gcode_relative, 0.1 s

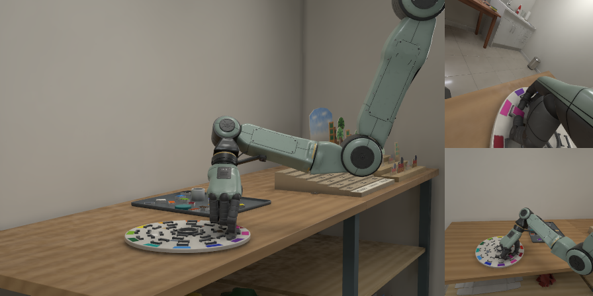R 409 333 16, 0 0 -100, -52 85 0, 6, tips 22 38 128, 24 72 131, 8 54 76, -14 52 67. Base. Camera -444 1566 364, 58 -81 -10, -82 -58 0

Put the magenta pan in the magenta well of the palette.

G91 G1 X0.0 Y0.0 Z0.0 A0.0 B0.0 C0.0 S8.2
M100 (thumb) -0.1 -1.1 0.1
M100 (index) -0.2 1.2 0.1
